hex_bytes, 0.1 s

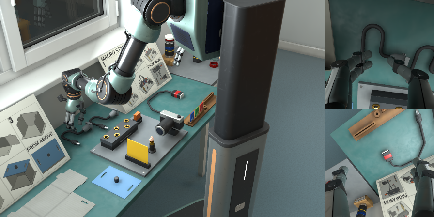R 128 805 1667, 0 100 0, -86 0 -52, 126, tips 0 -75 146, 12 74 147, -12 74 147. L -376 962 1337, -6 100 0, 45 2 89, 30, tips 0 24 145, 12 -23 146, -12 -22 146. Base. Camera 1744, 0 55 84, 100 0 0

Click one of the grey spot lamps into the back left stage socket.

80080080080080080000080080080080080080080080080085B8148157EF80A7F5C35800800800800800800800800800800800800
